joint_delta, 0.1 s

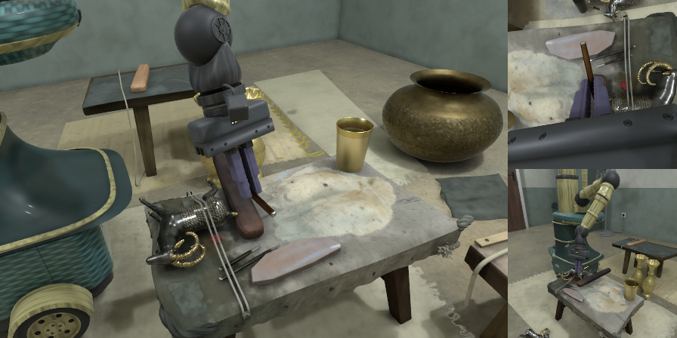R joints 18 68 -37 116 -54 -27 -72, 369 -371 106, 12 -31 -94, -99 -13 -8, 7. Torso joints 331. Camera 199 -774 419, 34 77 -54, 90 -43 -3

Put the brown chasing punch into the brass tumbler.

R578439603470362589609493
